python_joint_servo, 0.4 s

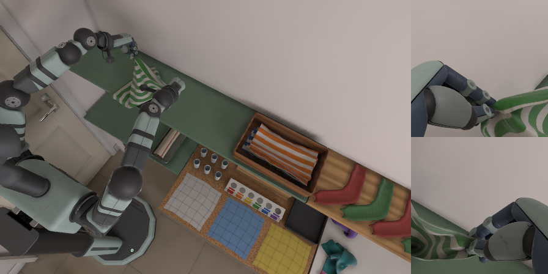R joints 158 20 26 83 21 -26 -3, 620 -166 633, 22 33 -92, 97 -10 20, 0, tips 10 37 105, 18 41 105, 2 41 106, -10 38 102. L joints 149 -2 34 52 25 -42 -13, 641 26 702, 24 -19 -95, -95 17 -27, 0, tips 11 -34 104, 18 -40 105, 5 -43 107, -11 -38 102. Torso joints 839. Base. Camera 160 -536 1431, 39 17 -91, 51 -86 6
right.servo_j([2.763, 0.341, 0.457, 1.450, 0.370, -0.452, -0.045])
right.gripper.move(0.000)
right.move_thumb(0.010, 0.037, 0.105)
right.move_index(0.018, 0.041, 0.105)
right.move_middle(0.002, 0.041, 0.106)
right.move_ring(-0.010, 0.038, 0.102)
left.servo_j([2.607, -0.034, 0.592, 0.909, 0.445, -0.732, -0.223])
left.gripper.move(0.000)
left.move_thumb(0.011, -0.034, 0.104)
left.move_index(0.018, -0.040, 0.105)
left.move_middle(0.005, -0.043, 0.107)
left.move_ring(-0.011, -0.038, 0.102)
torso.move(0.839)
base.move(0.000, 0.000, 0.000)

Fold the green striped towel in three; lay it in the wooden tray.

right.servo_j([2.822, 0.296, 0.416, 1.374, 0.338, -0.582, -0.204])
right.move_thumb(0.017, 0.069, 0.087)
right.move_index(0.015, 0.021, 0.095)
right.move_middle(0.005, 0.028, 0.099)
left.servo_j([2.680, -0.029, 0.587, 0.995, 0.459, -0.740, -0.245])
left.move_thumb(0.017, -0.065, 0.088)
left.move_index(0.015, -0.022, 0.095)
left.move_middle(0.004, -0.031, 0.100)
